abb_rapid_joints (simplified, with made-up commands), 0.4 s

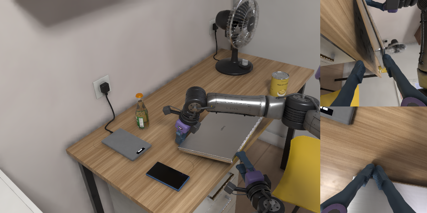R joints 76 37 -73 76 -112 79 31, 654 -262 21, 32 5 -94, 11 -99 -1, 0. L joints 54 -16 -99 84 -32 -64 4, 415 -292 33, 79 -62 -5, 8 2 100, 40. Torso joints 12. Camera 80 354 743, 61 -56 -56, -71 -69 -8
T_ROB_R: MoveAbsJ [76.4,37.3,-72.9,76.0,-111.8,78.9,30.8], v10, fine, tool0;
T_ROB_R: g_MoveTo 0.0;
T_ROB_L: MoveAbsJ [54.3,-15.5,-98.7,83.5,-32.0,-64.2,4.3], v10, fine, tool0;
T_ROB_L: g_MoveTo 39.8;
Set_torso [12.3];

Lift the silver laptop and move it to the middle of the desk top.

T_ROB_R: MoveAbsJ [76.5,37.8,-73.1,77.1,-111.0,80.7,31.6], v20, fine, tool0;
T_ROB_R: g_MoveTo 0.4;
T_ROB_L: MoveAbsJ [54.9,-15.2,-97.8,81.6,-31.3,-63.6,4.8], v40, fine, tool0;
T_ROB_L: g_MoveTo 40.0;
